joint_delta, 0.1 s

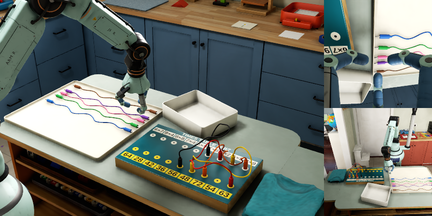R joints 19 28 97 20 45 -96, 499 -128 915, 12 16 -98, 45 87 20, 38, tips 0 -27 133, 23 14 133, -23 13 133. Torso joints 248. Base. Camera -552 -984 1669, 71 50 -49, 57 -82 -2

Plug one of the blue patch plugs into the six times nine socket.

R461514534545444309501t500499499i500500500m500500500 B500500500
